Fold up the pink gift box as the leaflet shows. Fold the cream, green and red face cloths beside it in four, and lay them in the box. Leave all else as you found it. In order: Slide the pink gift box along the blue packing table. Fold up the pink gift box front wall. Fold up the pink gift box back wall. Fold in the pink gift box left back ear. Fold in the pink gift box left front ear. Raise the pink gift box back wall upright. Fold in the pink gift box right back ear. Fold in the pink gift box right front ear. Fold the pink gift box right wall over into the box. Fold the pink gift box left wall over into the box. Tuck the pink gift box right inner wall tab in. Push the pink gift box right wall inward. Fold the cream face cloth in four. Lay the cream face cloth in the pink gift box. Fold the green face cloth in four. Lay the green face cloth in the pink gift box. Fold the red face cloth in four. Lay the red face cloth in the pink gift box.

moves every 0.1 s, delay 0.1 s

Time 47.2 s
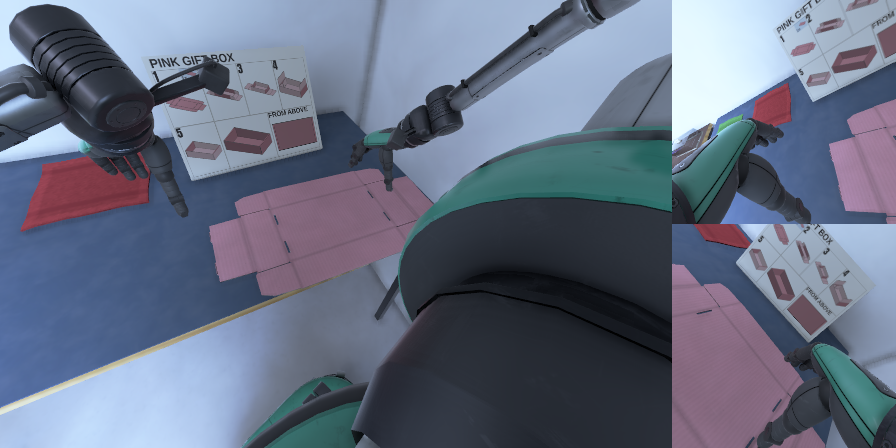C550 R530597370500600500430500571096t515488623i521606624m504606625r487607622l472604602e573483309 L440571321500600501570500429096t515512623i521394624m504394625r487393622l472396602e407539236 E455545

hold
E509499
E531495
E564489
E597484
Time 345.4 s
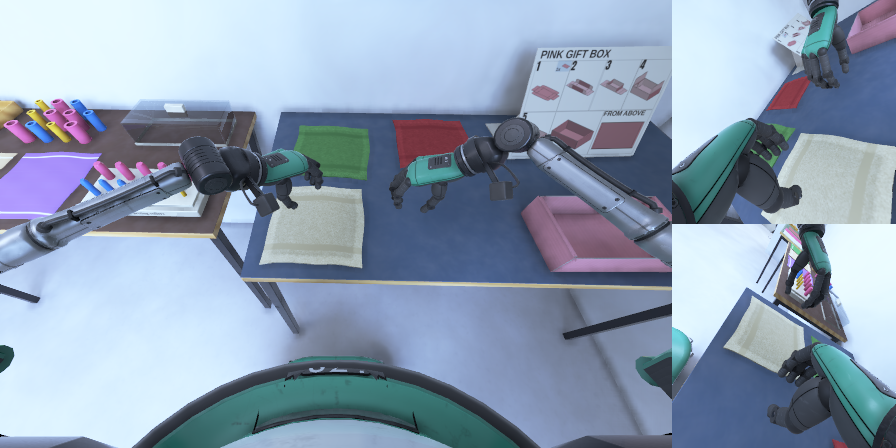C556 R542610335495600501403495525039t515519624i521574625m504574625r488574621l473577610e611566260 L483602338518597517432524431051t515486624i521420625m504420625r487420622l472418609e389563265 E500552

hold
hold
R494502502500507500500t500496500i500504500m500505500r500504500l500504500 L495504502499497500500t500504500i500495500m500495500r500495500l500496500
R490506504499513500500t500490500i500510500m500510500r500510500l500508500 L492508503498494501500
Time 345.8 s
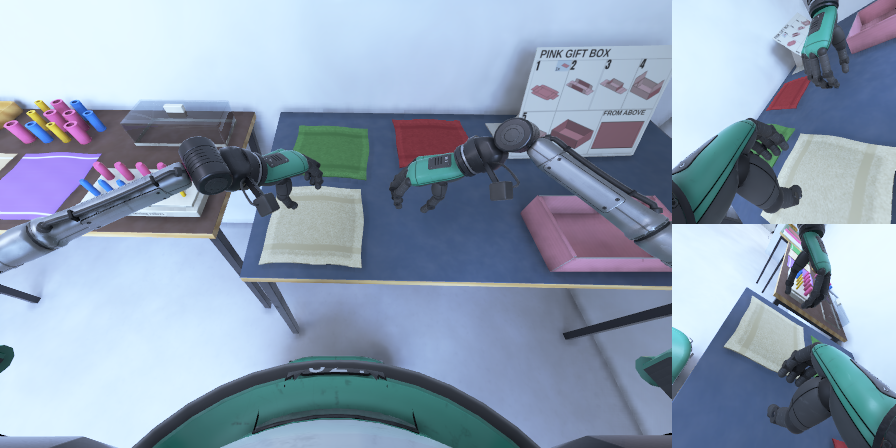C556 R541610335495600501404495526040t515519624i521574625m504574625r488575621l473577610e612566260 L483602338518597517432524431051t515486624i521420625m504420625r487420622l472418609e389563265 E500552

R487507504499516500500l500506500 L490511504497493501500l500496500
R486507504500516500500l500505500 L489510505497493501500
R486506504500516501500 L489510505497492501500
R487507504499516501500 L489511504497492501500
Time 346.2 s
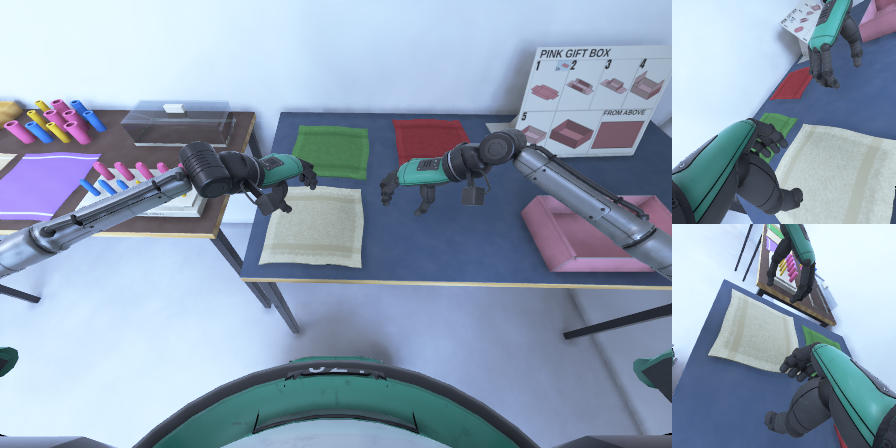C556 R536613337495600501412495548058t515510624i521584625m504584625r488584621l473586610e610569260 L479607340515598514440520423059t514490624i521416625m504416625r487415622l472413609e389564264 E500552

R487507504499516500500 L490511504497493501500
R487507505500516500500 L490510504497493501500
R487506505500516500500 L489510504497493501500
R487507504499516500500 L489510504497493502500
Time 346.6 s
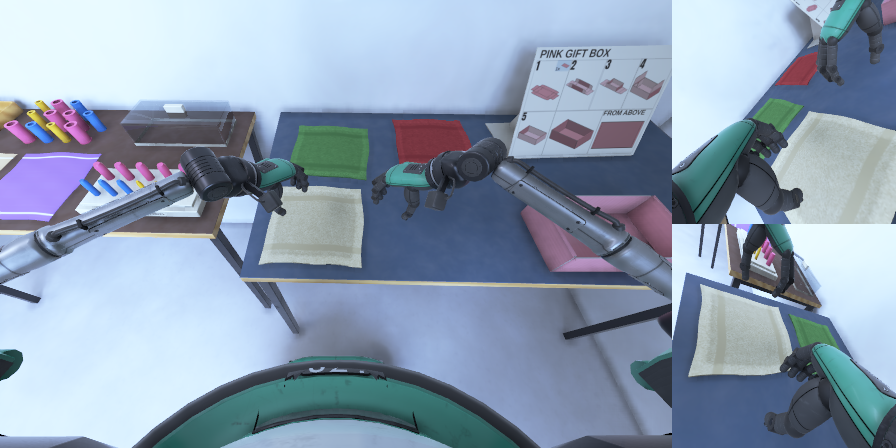C556 R530616339495600501426495567059t515510624i521584625m504584625r488584621l473587610e607573261 L474612342512599511448516416059t514490624i521416625m504416625r487415622l472413609e389565263 E500552

R487507504499516500500 L490510504497493502500
R487507504499516500500 L490510505497493501500
R487507504500516500500 L489510505497492501500
R487507504500516500500 L489510504497492501500
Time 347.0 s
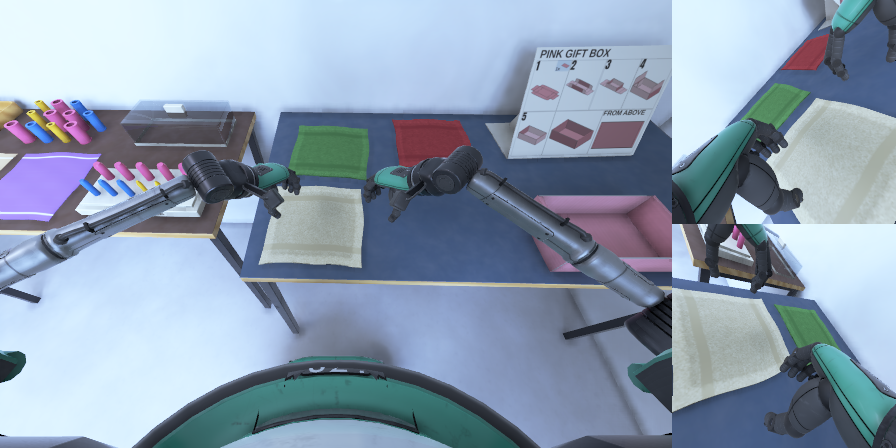C556 R525619341495600500444497583059t515510624i521584625m504584625r488584621l473587610e601578262 L469616344509599507457511410059t514490624i521416625m504416625r487415622l472413609e390567263 E500552

R487507504499516500500 L489511504497493501500
R487507504499516500500 L490511504497493501500
R487507504499516500500 L490510505498493501500
R487507504499516500500 L489510505498493501500
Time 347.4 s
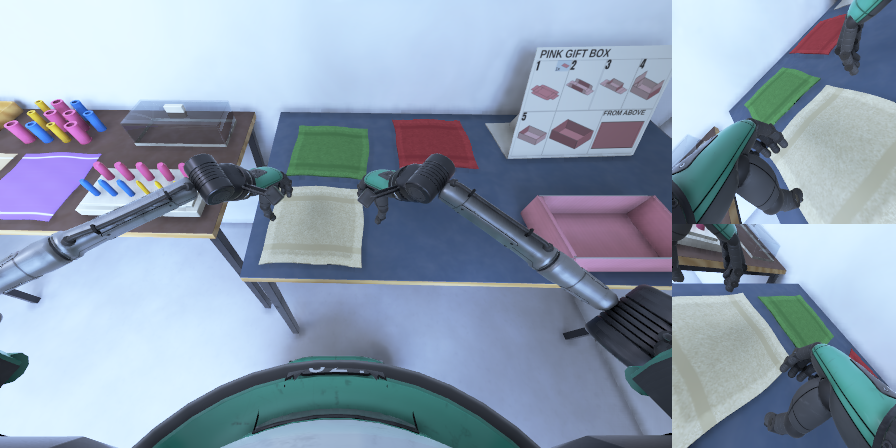C556 R519622343494600500465498594059t515510624i521584625m504584625r488584621l473587610e593584263 L465621345507600504467506406059t514490624i521416625m504416625r487415622l472413609e391568263 E500552

R487507504500516500500 L489510504497493501500
R487508504500515499500 L490511504497493501500
R490513502500510499500 L495514502498496501500
R493517501 L500518500
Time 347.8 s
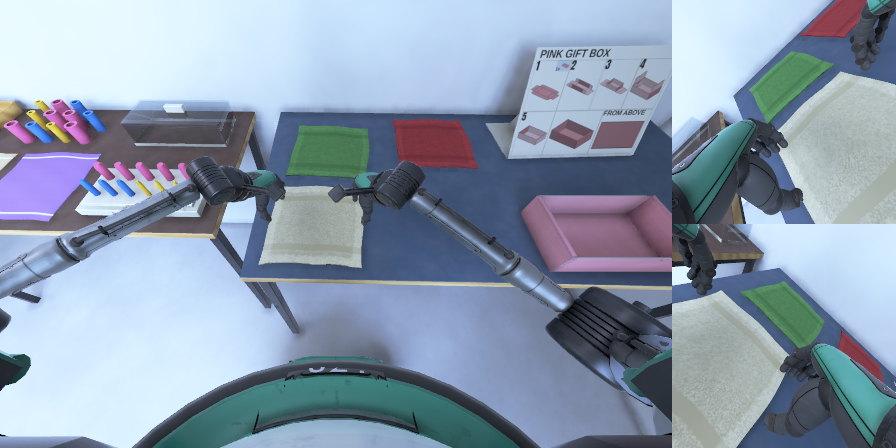C556 R514626345495600501487499599059t515510624i521584625m504584625r488584621l473587610e584589264 L460626347506600500477502403059t514490624i521416625m504416625r487415622l472413609e392570263 E500552

R496520500500500500500 L504520499
R496519500 L504519500
R498514500 L502514500
R499509500 L500509500
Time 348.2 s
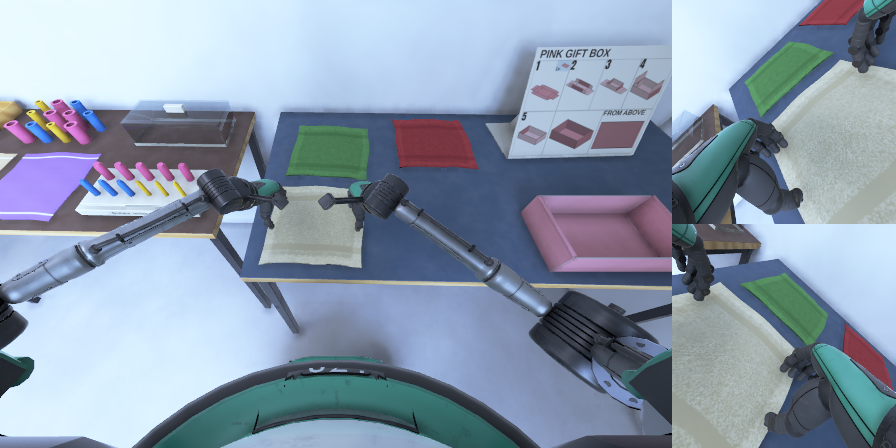C556 R512634345495600501488499599059t515510624i521584625m504584625r488584621l473587610e581590263 L461634347506600500477501403059t514490624i521416625m504416625r487415622l472413609e394573263 E500552

R500506499 L500505500
R500505499 L500505500
hold
R500501500
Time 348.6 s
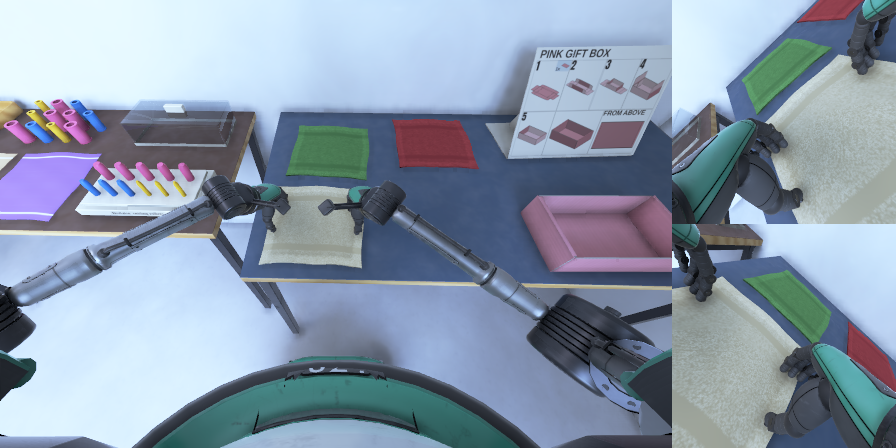C556 R512636345495600501488499599059t515510624i521584625m504584625r488584621l473587610e581591263 L462637347506600500477501403059t515490624i521416625m504416625r487415622l472413609e395574262 E500552

R500500500e502498502 Lt501501500
hold
Lm500500501
hold
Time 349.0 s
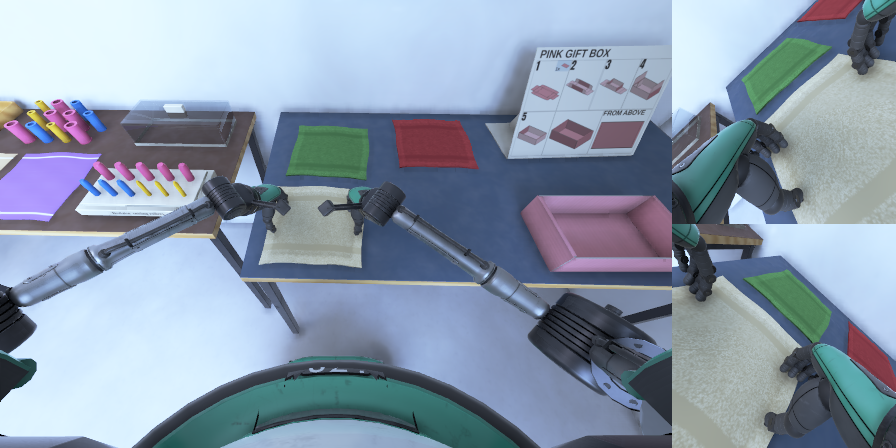C556 R512637345495600501488499599059t515510624i521584625m504584625r488584621l473587610e582590263 L462636347506600500477501403059t515490624i521416625m504416625r487415622l472413609e395574262 E500552

hold
Lt500501501
R501499500
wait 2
R500500500 Lt500502500i500501500m500501500r500501500l500502500
Lt500497499i500503500m500502499r500506500l500507500
R500501500 L500501500t500493499i500505500m500503499
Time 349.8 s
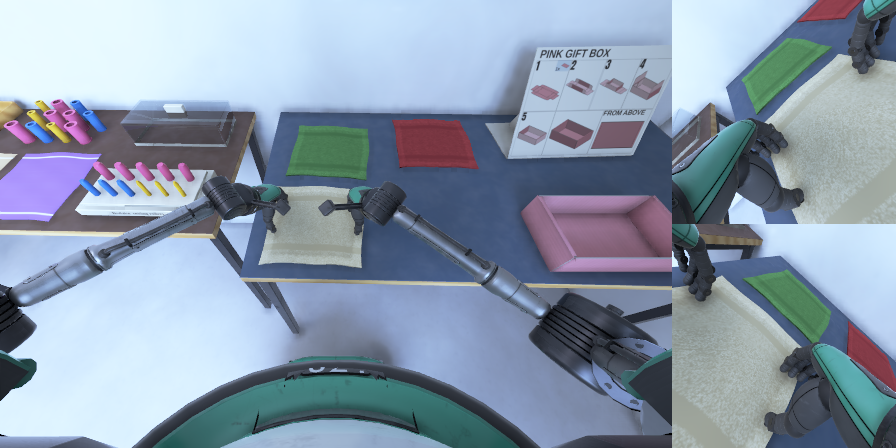C556 R512636345495600501488499599059t515510624i521584625m504584625r488584621l473587610e582590263 L461636347506600500477501403059t515491625i521416625m504416626r487416622l472415610e395574262 E500552

R500502500 L500502500i500505500m500503500r500505500
L500502499t500495500i500504500m500504500r500505500l500503500
L500502499i500503500m500504500r500505500l500504500
Lt500499500r500504500l500504500
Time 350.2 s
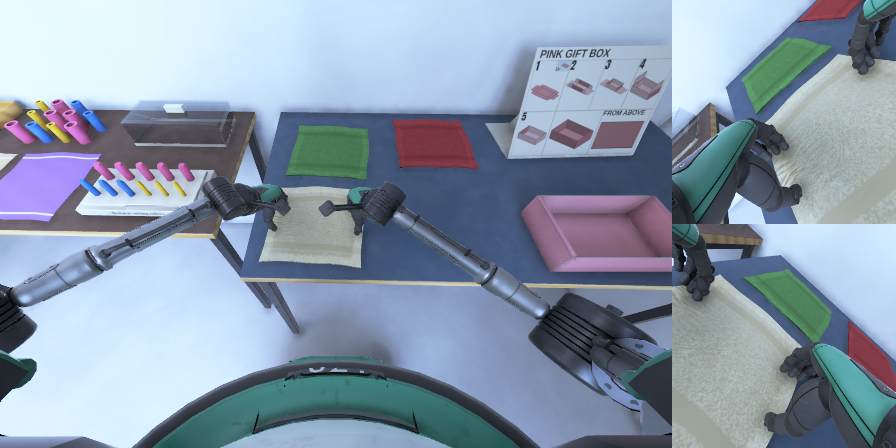C556 R512637345495600501488498599059t515510624i521584625m504584625r488584621l473587610e582590263 L462637347506600500477502403049t515485624i521421625m504420625r487423622l472421609e395574262 E500552

Li500502500m500503500r500503500l500504500
Lr500503500
hold
Rt500499500 Ll500501500
R500501500t500506500i500495500m500495501r500495500l500496500 Lt500495500i500503500m500503501
Lt501488499i500507499m500504500
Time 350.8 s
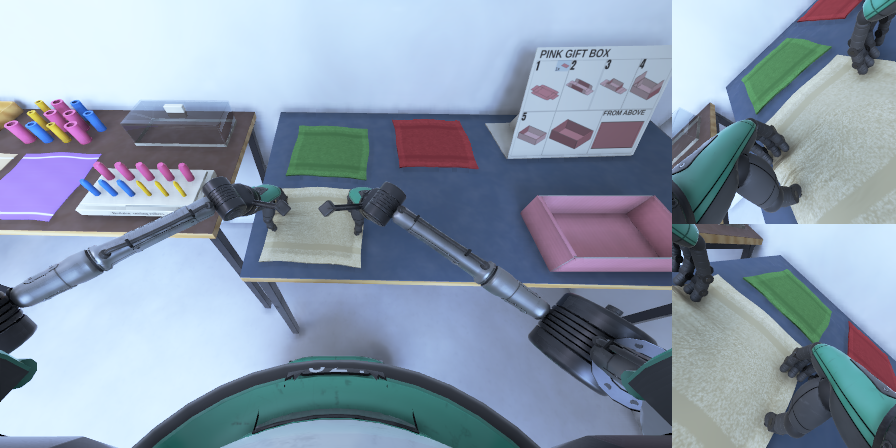C556 R512637345495600501488499599059t515510624i521584625m504584625r488584621l473586610e582590263 L462637347506600500477502403047t515485624i521423625m504423625r487428622l472426609e395574262 E500552

R500502500i500495500m500495500r500495500 Lt502480496i499511498m500507499r500501500l500501500
Rt500504500i500495500m500494500r500495500l500497499 Lt502479496i499512498m500508499r500503500l500503500
Rt500504500i500495500r500495500 Lt501485496i500510498m500508499r500505500l500505500
Rt500504500i500495500m500495500r500495500l500496500 Lt500491498i500508499m500507500r500506500l500506500
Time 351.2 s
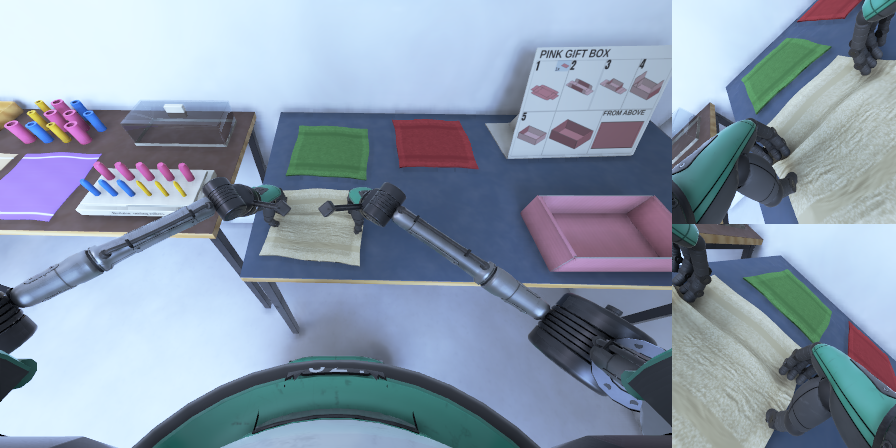C556 R512637345495600501488498599047t515515625i521577626m504577625r488577621l473581609e582590263 L462637347506600500477502403016t517464621i520434624m504431624r487431622l472428609e395574262 E500552

Rt500504500i500495500m500495500r500496500l499494500 Lt500494499i500507499m500506500r500506500l500506500
Rt500505500i500495500m500495500r500495500 Lt500496499i500506499m500505499r500505500l500505500
Rt500505500i500495500m500495500r500496500l500495500 Lt500495499i500506499m500505499r500505500l500505500
Rt500505500i500494500m500495500r500496500l500495500 Lt500495499i500506499m500504500r500504500l500504500
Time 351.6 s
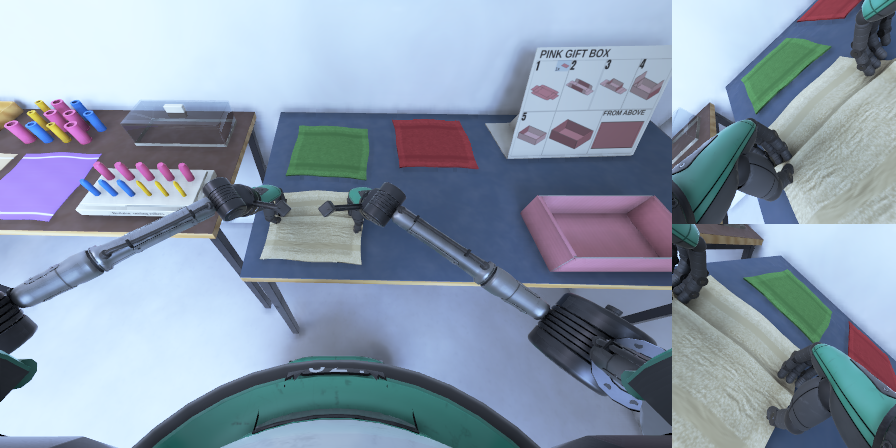C556 R512637345495600501488498599038t515518625i521571626m504572625r488571621l472575609e582590263 L462637347506600500477502403004t517458620i521440623m504438623r487438622l472435609e395574262 E500552

Rt500505500i500494500m500495500r500496500l500495500 Lt500494498i500507498m500504500r500503500l500503500
Rt500506500i500494500m499495500r500496500l500495500 Lt500493498i500508498m500504500r500503500l500503500
Rt500506500i500494500m499495500r500496500l500495500 Lt500492497m500504499l500503500
Rt500506500i500494500m500495500r500496500l500495500 Li499508498m500504499r500502500
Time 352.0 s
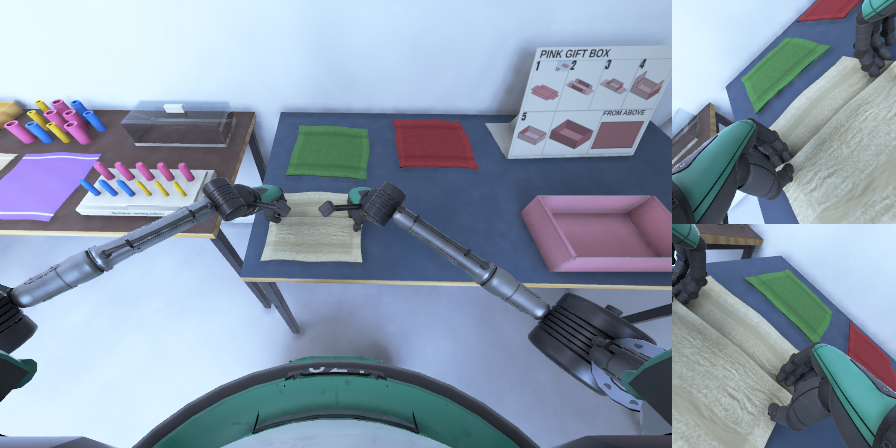C556 R512637345495600501488498599027t515523625i521564626m504566625r488566621l472568609e582590263 L462637347506600500477502403002t517458621i521441624m504440624r487442622l472440610e395574262 E500552

Rt500507500i499494500m500495500r500496500l500495500 Lt500491497i499509497m500505499r500502500l500502500
Rt500507500i499493500m500495500r500496500l500495500
Rt500507499i500493499m500494499r500496500l500495500 Lt501490497i500510497r500502500l500502500
Rt500508499i500492499m500494499r500496500l500495500 Lm500505498
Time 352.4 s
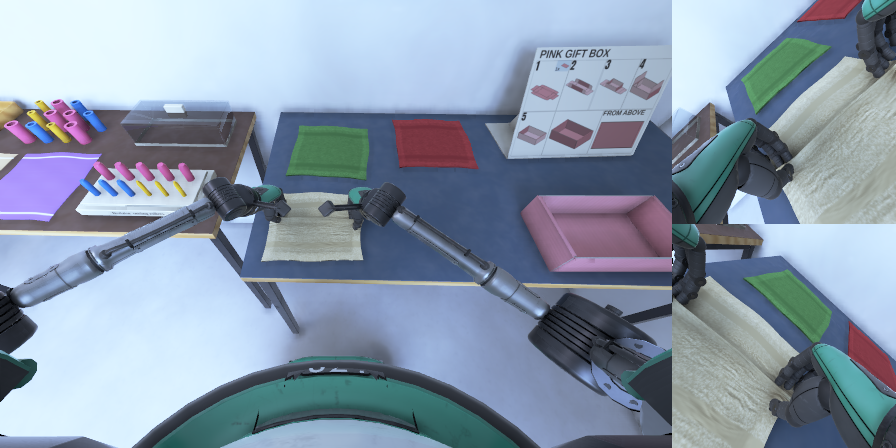C556 R512637345495600501488498599016t515528625i521557626m504561626r488561621l472562609e582590263 L462637347506600500477502403002t516458621i521441624m504442624r487444622l472442610e395574263 E500552

Rt500508499i500492499m500495500r500496500l500495500 Lt501490496i500511497r500502500l500502500
Rt499503499i500492498m500495500r500496500l500495500 Lt500489496
Ri500492498m500495500r500496500l500495500 Lm500505499
Ri499496499m500494499r500496500l500495500 Li499511496m500506498r500501500
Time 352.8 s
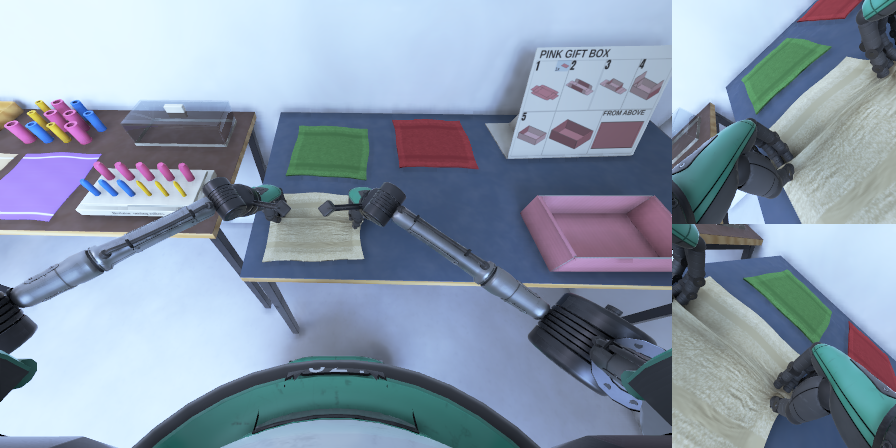C556 R512637345495600501488498599009t516530625i522552626m504555626r488556621l472556609e582590263 L462637347506600500477502403001t517458621i521441625m504442624r487446622l472444610e395574263 E500552

Rm500494499r500496500l500495500 Lt500488495i499512496m500506498r500501500l500501500
Ri499498499m500493499r500495500l500496500
Rt499504499i500496499m500498499r500495500 Lr500501500
Rt500513497i500493497m501497498r500495500 Lm500506498l500501500
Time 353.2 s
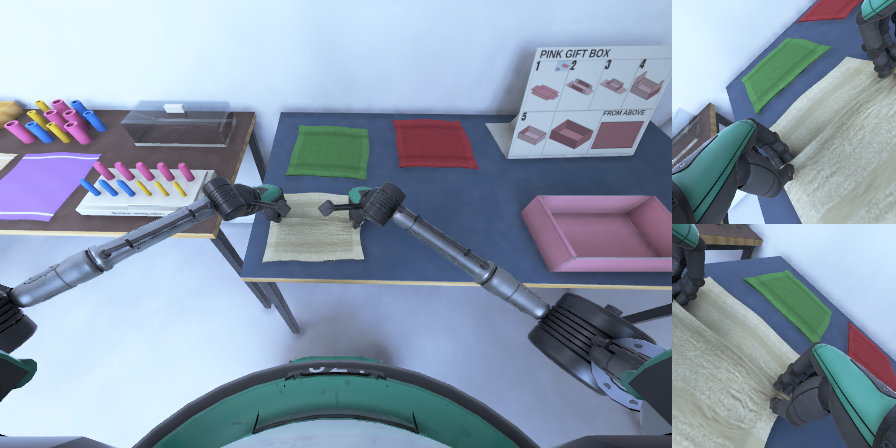C556 R512637345494600501488498599007t515528625i521550626m504551626r488551622l472550609e582590263 L462637347506600500477502403001t517458622i521441625m504443625r487447622l472445610e395574263 E500552

Rt501522494i499489496m501495497l500499500
Rt502527491i498486494m501493496 Lt496516503i499512496
Lt496517503
Rm500492496 Lt496517502
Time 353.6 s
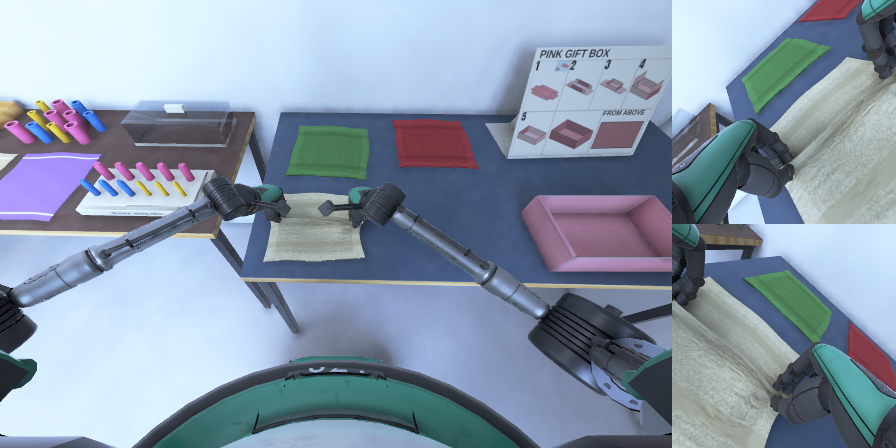C556 R512637345494600501488498599004t516532625i520551626m504552626r488547622l472549609e582590263 L462637347506600500477502403004t515465623i521446624m504446624r487448622l472446610e395574263 E500552

Lt496516501
Ri500485494
Lt497510500
hold
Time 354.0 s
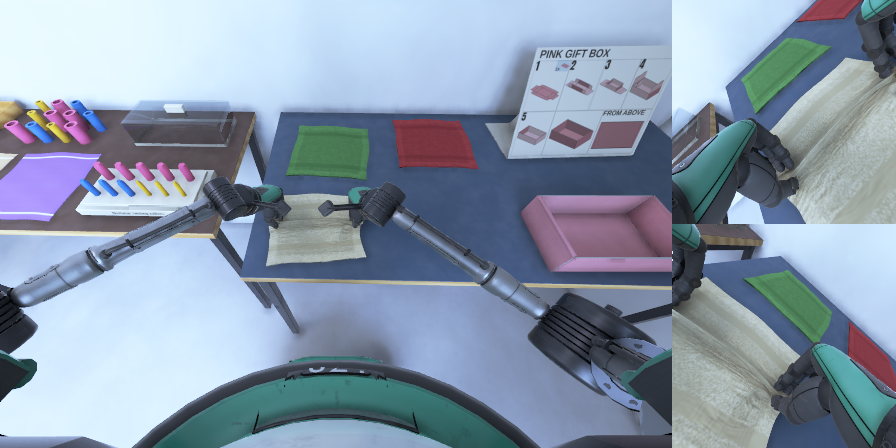C556 R511637345494600501488498599003t516532625i522550626m503552626r488547622l472549609e582590263 L462637347506600500477501403013t514479625i520453622m504448623r487448622l472446610e395574263 E500552

Rt501525492m501492497
Rt501525491
hold
Rm501491496 Lt497503500
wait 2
Rt501526491 L499502500503500500500
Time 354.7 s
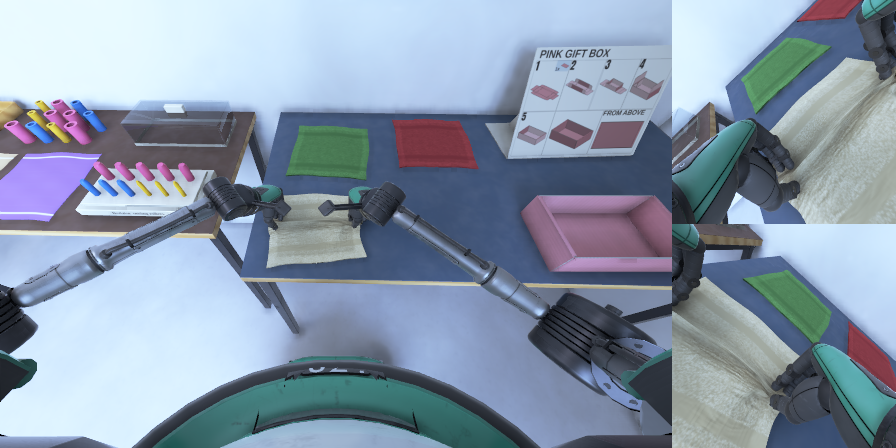C556 R512637345495600501488498599003t517532625i524549625m503550626r488547622l472549609e582590263 L462637347506600500477501403015t514481624i520453622m504448623r487448622l472446610e395574263 E500552

L499502500505500499500
hold
hold
hold
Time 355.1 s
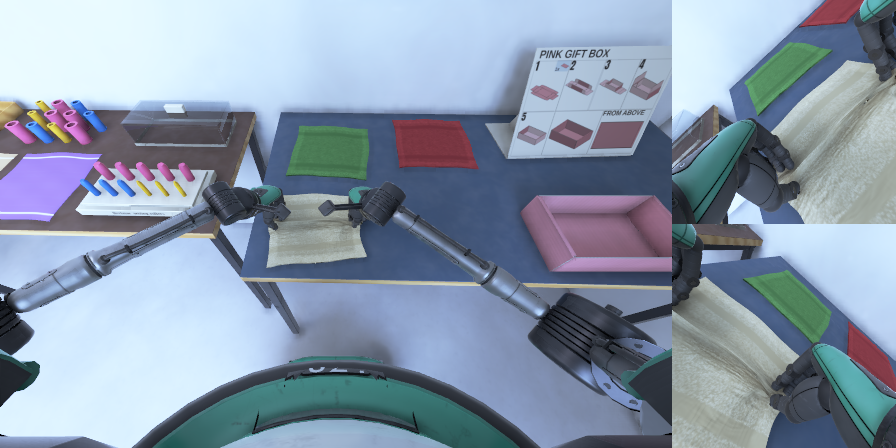C556 R512637345495600501488498599003t517532625i524549625m503550626r488547622l472549609e582590263 L462637348507600504477506403015t514481624i520453621m504449623r487448622l472446610e395574261 E500552

L498499500t501492500i501478504m500486502r500485500l500485500
L498495500t501497501m500480503r500479500l500480500e496495501
L499494499t501504501i500477503m500477502r500477500l499480500
L501496498t500513500i500479500m500480500r500480500l499482500
R501503500 L501499496500499500500t500512500m500486500r500488500l501487499
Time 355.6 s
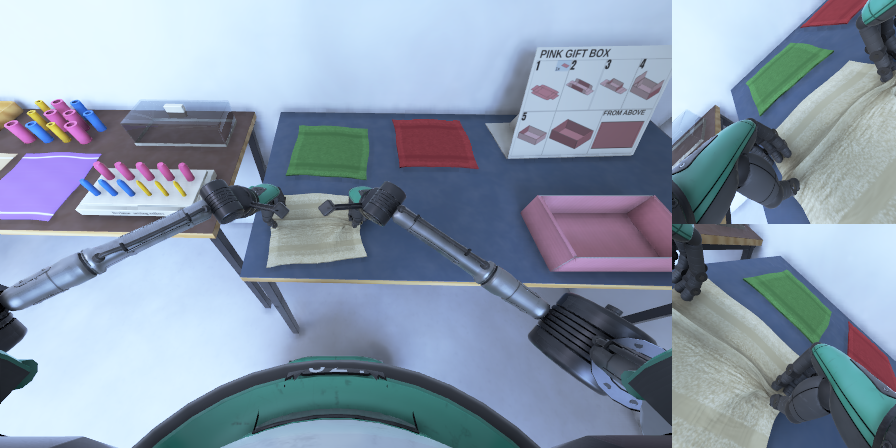C556 R512637345495600501488498599002t517532625i524549625m503550626r488547622l472549609e582590263 L462635347507600504477506403039t515481625i521428626m504426625r487425622l472425610e393573261 E500552

L500499496r500493500l501491499
L500500496499499500500
L500500497
L500500497499499500500
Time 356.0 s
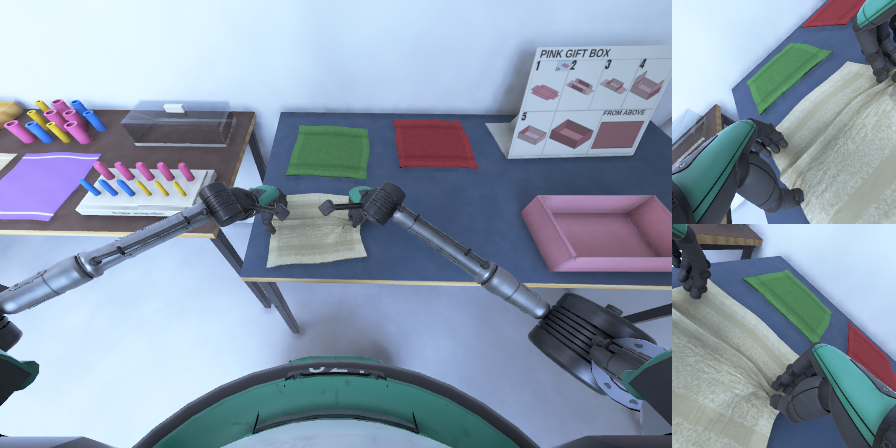C556 R512637345495600501488498599002t517532625i524549625m503550626r488547622l472549609e582590263 L462635345507600504479505402060t515491625i521416625m504416625r487415622l472413609e393573260 E500552

L500500496
L500500496500499501500
L500500496499498501500
L500500496
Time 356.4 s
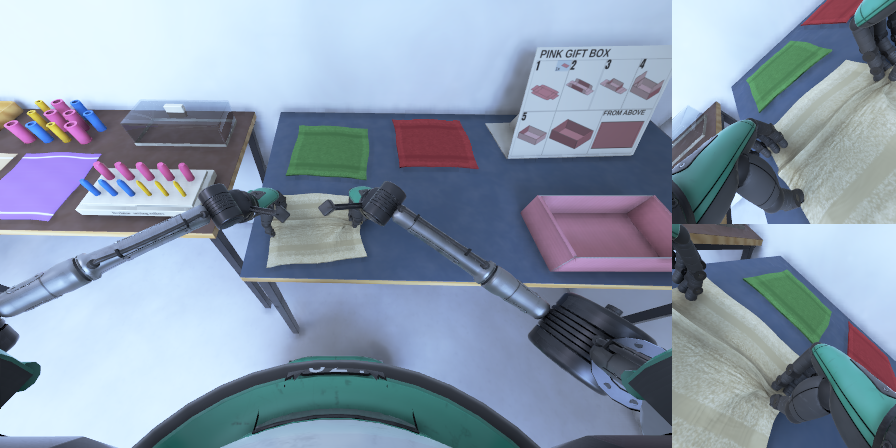C556 R512637345495600501488498599002t517532625i524549625m503550626r488547622l472549609e582590263 L461635343506600503480504402060t515491625i521416625m504416625r487415622l472413609e393573260 E500552

L501500496
L500500496499499500500
L500501497
L500503498500499500500
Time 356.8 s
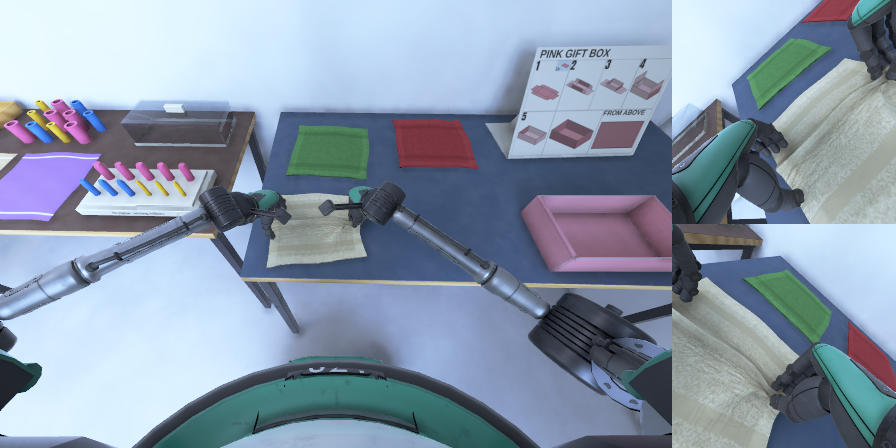C556 R512637345495600501488498599002t517532625i524549625m503550626r488547622l472549609e582590263 L461635342506600502482503402060t515491625i521416625m504416625r487415622l472413609e392573259 E500552

L501504499
L501504500
L500503501
hold
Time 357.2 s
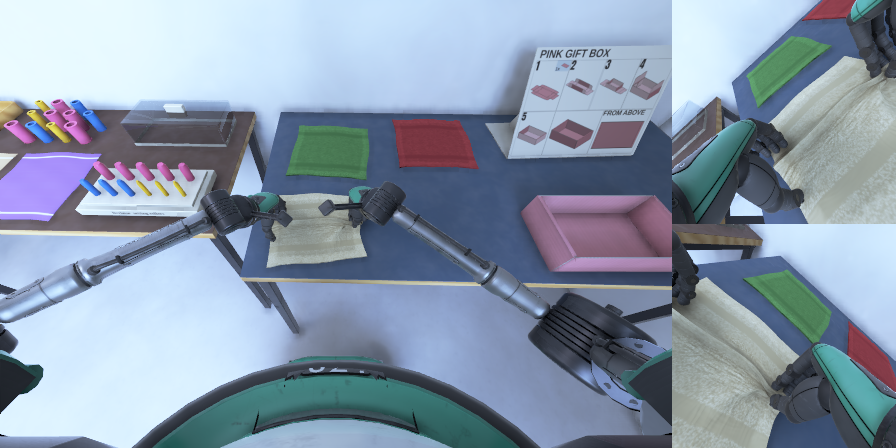C556 R512637345495600501488498599002t517532625i524549625m503550626r488547622l472549609e582590263 L462636341506600502482503402060t515491625i521416625m504416625r487415622l472413609e392574258 E500552

hold
L501502501t500498499i500503500m500503500r500502500l500503500
L503504502t500496499i500506500m500505500r500505500l500505500
Lt500495500m500505500l500505500
Lt500494500i500505500m500505500r500505500l500505500
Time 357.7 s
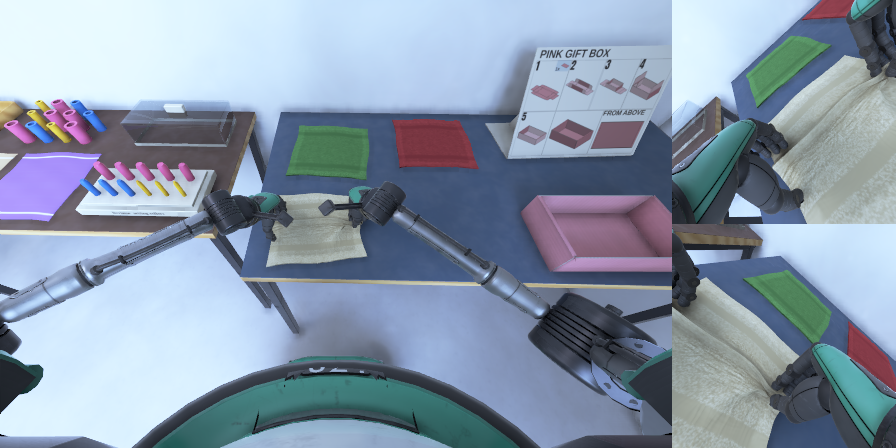C556 R512637345495600501488498599002t517532625i524549625m503550626r488547622l472549609e582590263 L462637342506600502483503402055t515490624i521420625m504419625r487418622l472417609e393574259 E500552

Li500505500m500505500r500505500l500505500
Lt500495500i500505500m500505500r500505500l500505500
Lt500495500i500504500m500505500r500506499l500505500
Lt500495500i500504500m500505500r500506499l500505500
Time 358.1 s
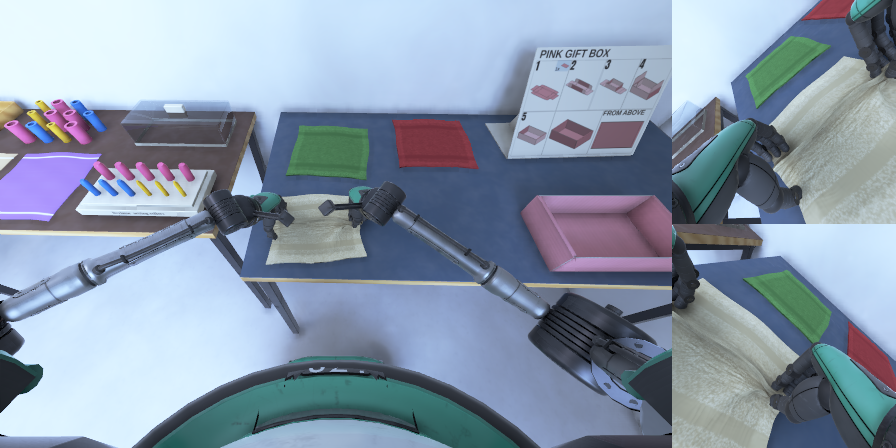C556 R512637345495600501488498599002t517532625i524549625m503550626r488547622l472549609e582590263 L462637342506600502482503402046t515486624i521425625m504424625r487424622l472423609e393574259 E500552

Lt500495500i500504500m500504500r500506500l500505500
Lt500495500i500504500m500504500r500505500l500505500
Lt500495500i500504500m500504500r500505500l500505500
Lt500495500i500504500m500504500r500505500l500505500
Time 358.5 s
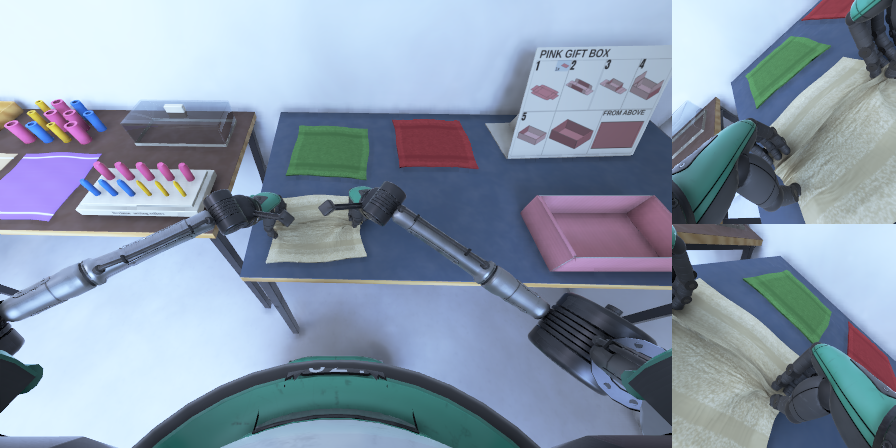C556 R512637345495600501488498599002t517532625i524549625m503550626r488547622l472549609e582590263 L462637342506600502482503402038t515483624i521429625m504429625r487432622l472430609e393574259 E500552

Lt500495500i500504500m500504500r500505500l500505500
Lt500494500i500505500m500504500r500505500l500505500
Lt500494500i500505500m500504500r500505500l500505500
Lt500494500i500505500m500504501r500505500l500505500
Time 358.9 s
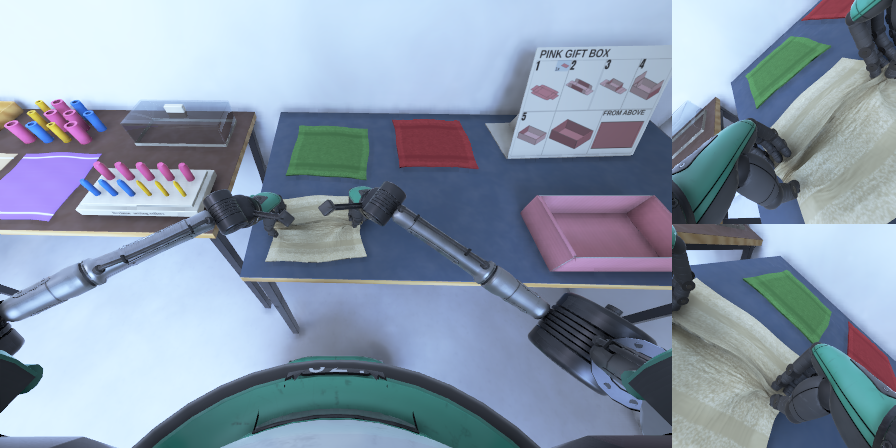C556 R512637345495600501488498599002t517532625i524549625m503550626r488547622l472549609e582590263 L462637342506600502482503402029t515478624i521434625m504434625r487438621l472436609e393574259 E500552

Lt500494500i500505500m500504501r500505500l500505500
Lt500494500i500505500m500504500r500505500l500505500
Lt500493500i500506500m500505500r500505500l500505500
Lt500493500i500506500m500505500r500505500l500505500
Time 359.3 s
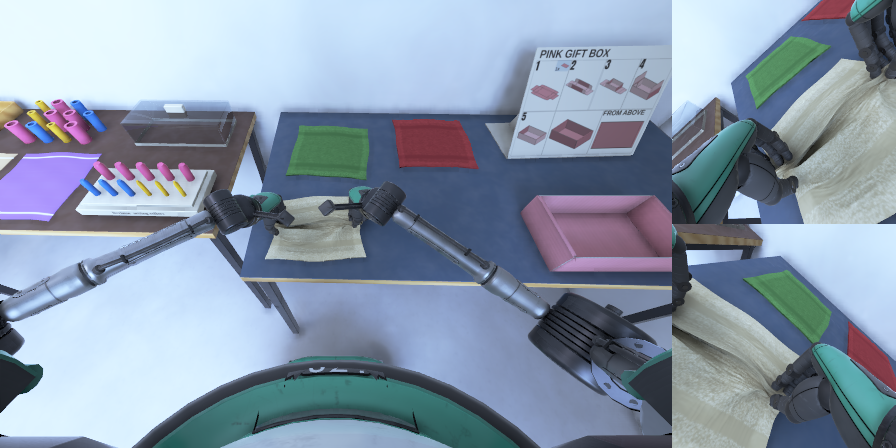C556 R512637345495600501488498599002t517532625i524549625m503550626r488547622l472549609e582590263 L462637342506600502482503402018t515473625i521440626m504439625r487444622l472442609e393574259 E500552

Lt500493499i500507499m500505500r500505500l500505500
Lt500492499i500507499m500505500r500505500l500505500
Lt500492499i500507499m500505500r500505500l500505500
Lt500497499m500505500
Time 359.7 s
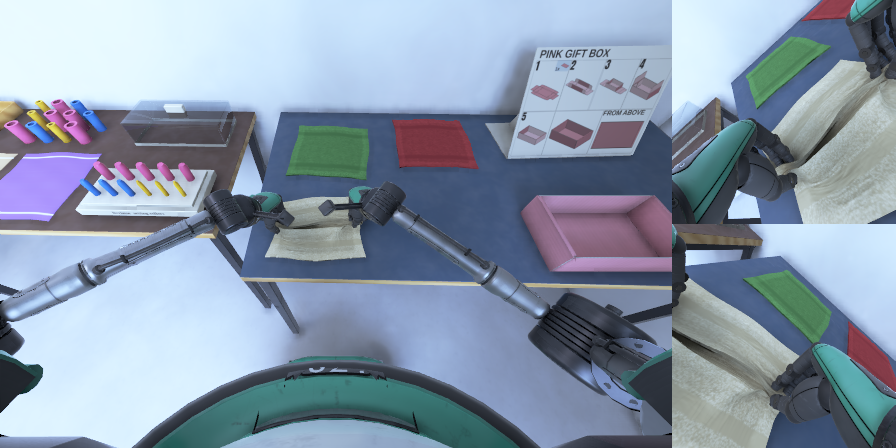C556 R512637345495600501488498599002t517532625i524549625m503550626r488547622l472549609e582590263 L462636342506600503482504402009t515469625i521445626m504444626r487450622l472449609e393574259 E500552

Li500507499m500506500
Lt500491498i499504499m500502499
R501500500 L499502499t501482496i499507497m500502498
R501497500 L499500499t502474492i498511495m500504497
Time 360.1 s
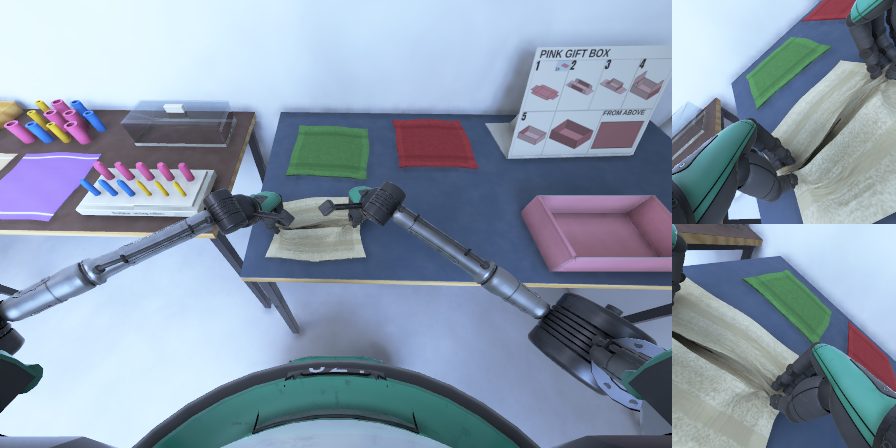C556 R512636345495600501488498599002t517532625i524549625m503551626r488547622l472549609e582590263 L462636342506600503482504402008t515470625i521448626m504447626r487453622l472451609e393574259 E500552

R500495500 L499497500t502472490i499513494m501506497
R500493501 L499495500
R501490501 L500494500
R502487501501500500500 L500493501m500507497
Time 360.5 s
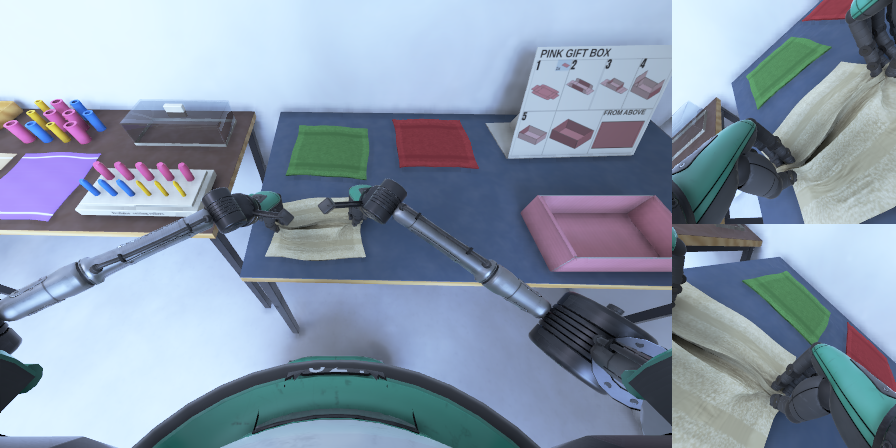C556 R512634345495600501488499599002t517533625i524549625m503551627r488547622l472549609e582590263 L462635341506600502483503402005t516467625i523447626m505446626r487453622l472451609e393574259 E500552

R503484502502500500500 L501489503i497513495
R503483503502500500500 L503485504502500500500
R503483503502500501500 L504483504
R503484502503500501500 L503482505502500500500
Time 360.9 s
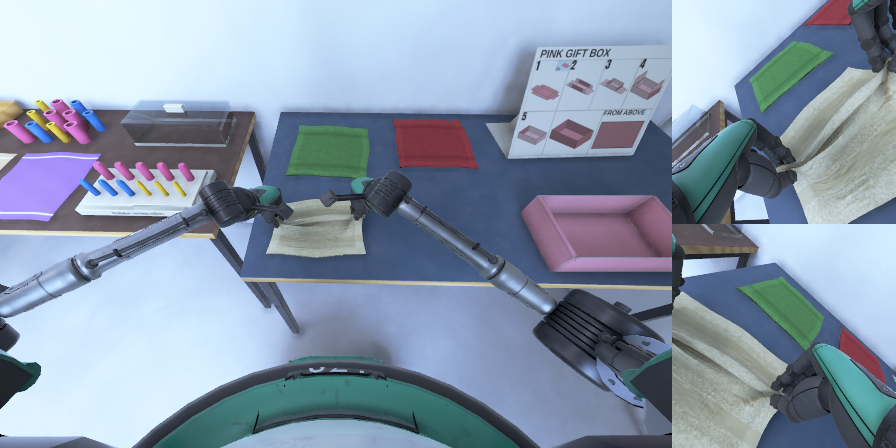C556 R513628346495600503488497599002t517533625i524549625m503551627r488547622l472549609e583589264 L463631342506600503483504402005t516467625i523447626m504446626r487453622l472451609e392573260 E500552

R503484502 L503481505502500499500
R503484502502500500500 L503482505502499499500
R503484502502500500500 L503483505502499500500
R503484502502500500500 L504482505502500500500
